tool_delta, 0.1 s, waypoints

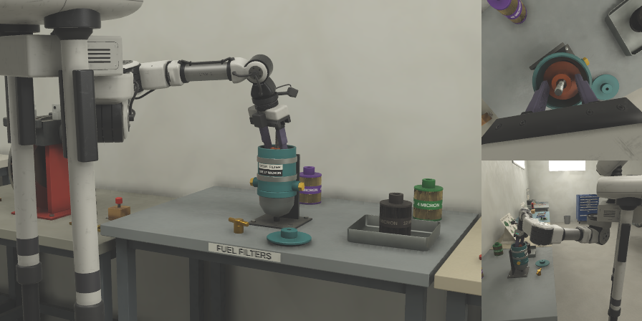R 95 255 1812, 22 95 20, 65 1 -76, 51. Base. Camera 466, 0 16 99, 100 0 0

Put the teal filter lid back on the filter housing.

R506500481500500500500 B500500500
